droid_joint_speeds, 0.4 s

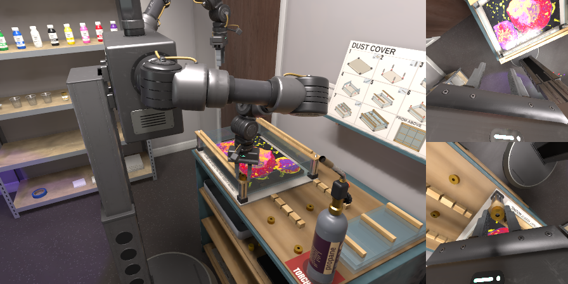R joints 83 18 -117 124 -69 -21 139, 352 -146 971, 0 0 -100, -82 57 0, 33. L joints 142 38 -130 119 -68 33 -54, 451 300 1305, 0 0 -100, -60 -80 0, 50. Torso joints 914. Base. Camera -40 -902 1588, 30 82 -48, 93 -36 -3

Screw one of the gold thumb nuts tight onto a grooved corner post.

[0.11, -0.02, -0.09, 0.05, 0.10, 0.02, -1.95, 0.70, 0.00, 0.00, 0.00, 0.00, 0.00, 0.00, 0.01, 0.55, 0.001, 0.000, 0.000, 0.000]
